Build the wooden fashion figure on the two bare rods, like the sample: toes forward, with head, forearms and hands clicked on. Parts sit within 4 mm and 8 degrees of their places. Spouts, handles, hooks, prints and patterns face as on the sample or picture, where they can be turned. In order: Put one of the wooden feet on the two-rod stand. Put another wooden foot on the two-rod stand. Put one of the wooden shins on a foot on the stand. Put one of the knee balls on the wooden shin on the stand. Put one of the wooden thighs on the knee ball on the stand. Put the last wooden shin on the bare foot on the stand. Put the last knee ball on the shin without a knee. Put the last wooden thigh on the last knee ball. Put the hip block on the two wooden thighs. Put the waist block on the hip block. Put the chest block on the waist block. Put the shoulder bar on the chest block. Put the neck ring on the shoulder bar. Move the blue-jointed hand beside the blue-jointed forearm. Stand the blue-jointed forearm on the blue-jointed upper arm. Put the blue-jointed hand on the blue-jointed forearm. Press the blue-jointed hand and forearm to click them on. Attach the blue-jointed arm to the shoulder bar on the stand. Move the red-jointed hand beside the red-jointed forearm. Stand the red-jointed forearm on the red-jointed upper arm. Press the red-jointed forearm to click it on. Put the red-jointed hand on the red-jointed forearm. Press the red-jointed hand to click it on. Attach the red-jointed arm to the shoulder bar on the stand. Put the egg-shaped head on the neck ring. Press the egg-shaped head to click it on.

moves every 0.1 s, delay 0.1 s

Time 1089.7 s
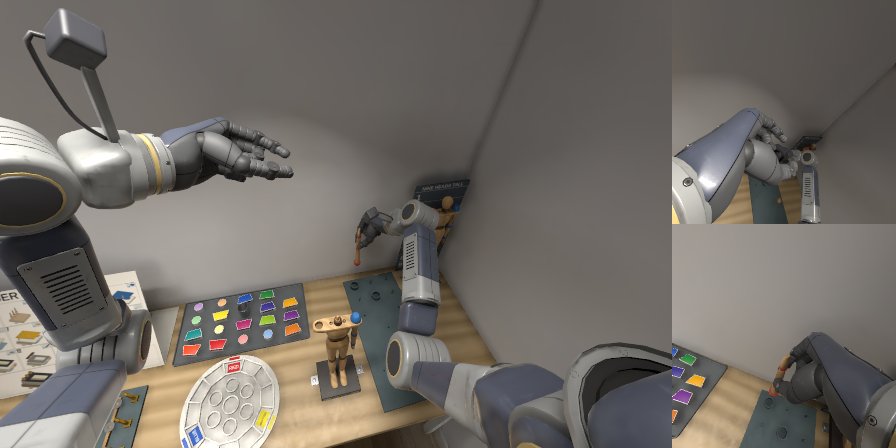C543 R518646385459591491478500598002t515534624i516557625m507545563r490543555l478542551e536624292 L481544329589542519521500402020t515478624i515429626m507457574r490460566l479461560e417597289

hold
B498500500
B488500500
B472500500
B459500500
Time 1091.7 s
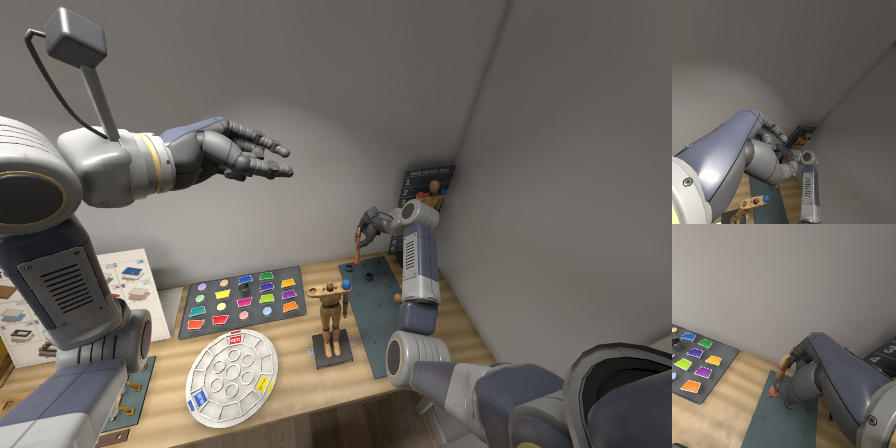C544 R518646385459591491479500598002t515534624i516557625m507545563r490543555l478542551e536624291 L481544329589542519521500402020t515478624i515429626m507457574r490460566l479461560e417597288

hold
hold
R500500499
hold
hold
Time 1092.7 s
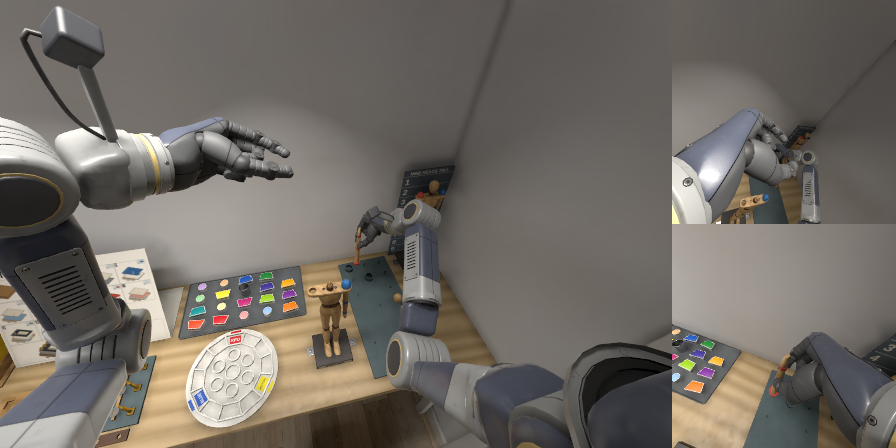C543 R517645385456589490479500598002t515534624i516557625m507545563r490543555l478542551e536624292 L481544329589542519521500402021t515478624i515428626m507457574r490460566l479461560e417597289

R503488491496500514500
R503486490495500517500
R502484489496499518500
R502485489496499518500
R502485489495500518500
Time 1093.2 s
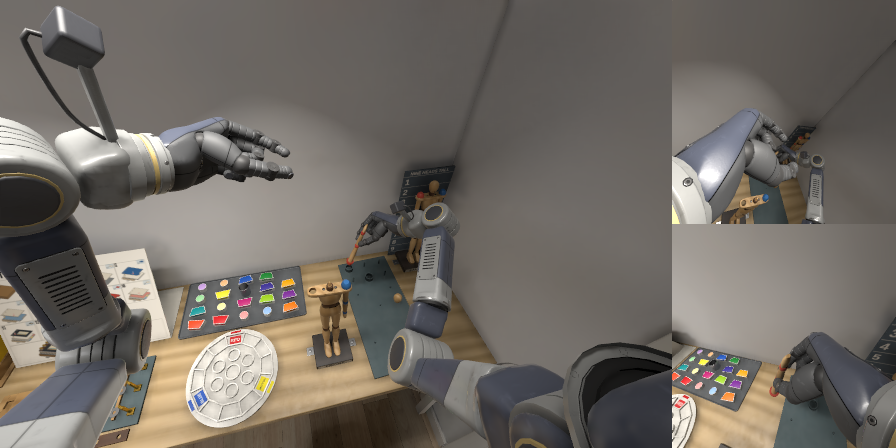C543 R518637380433572485478500598002t515534624i516557625m507545563r490543555l478542551e537624292 L481544329589542519521500402023t515479624i515427626m507457574r490460566l479461560e417597289

R502485489495500518500
R502486489496499517500
R502486489496499517500
R502486489495500518500
R502486489495500518500
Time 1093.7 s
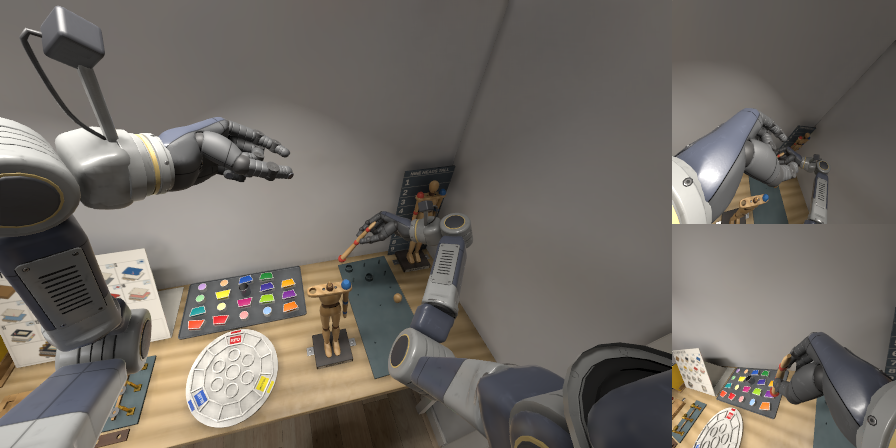C543 R518628374413545479477501597002t515534624i516557625m507545563r490543555l478542551e538624292 L481544329589542519521500402023t515479624i515427626m507457574r490460566l479461560e417597289

R501486489496499518500t503511497
R500486489496499518500
R500486489495500517500 L500500499
R500486489495500517500 L501504500500499498500
R500486488496499518500 L502509501499497496500
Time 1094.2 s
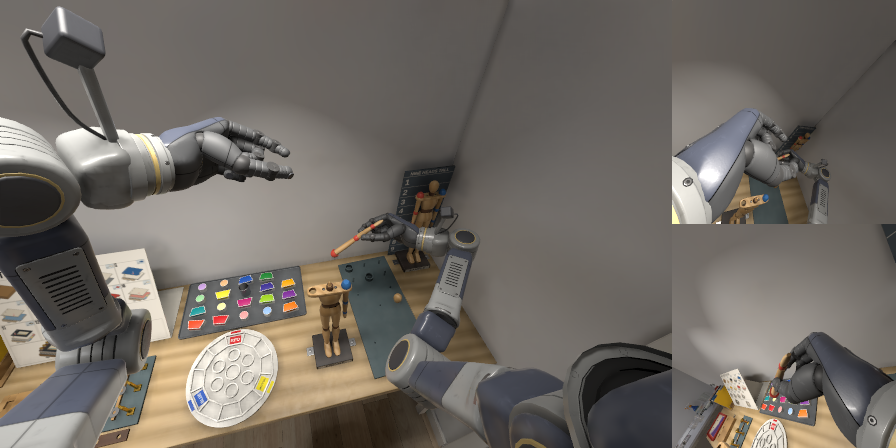C543 R518619369403512477477502597002t517534624i516557625m507545563r490543555l478542551e537625289 L481544329589542519521500402023t515479624i515427626m507457574r490460566l479461560e417597289

R500486489496499518500 L505517503497495493500
R499487489496500518500 L507524505496493490500
R499487489495500518500 L508529506496491488500
R500486488495500518500e490502490 L508531506495490487500
R500486488496500518500e490502489 L508532506495490487500
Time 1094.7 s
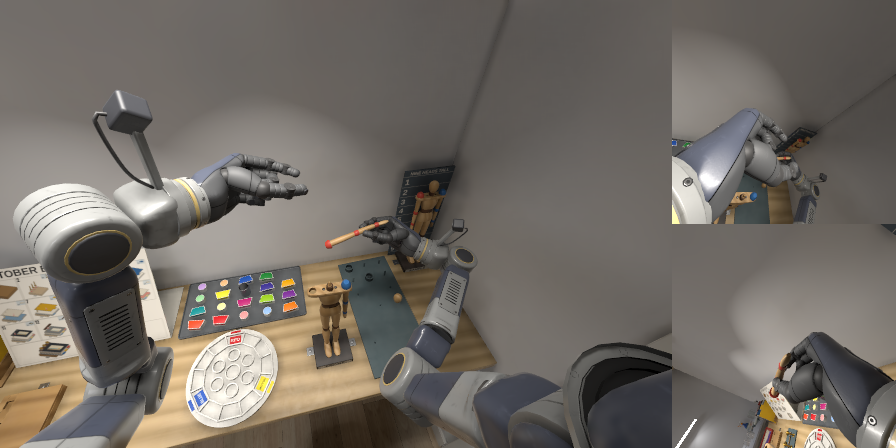C543 R518611363406477477475502597002t517534624i516557625m507545563r490543555l478542551e534628284 L485556333592528529533489406023t515479624i515427626m507457574r490460566l479461560e423611281

R499485488496500517500 L508532506495490487500
R498486488496499517500 L508532507495490486500
R498486489496499518500t500511496 L509531508495490486500
R499486489496500518500 L509529507495491488500
R499485488496500518500 L507525505496492490500
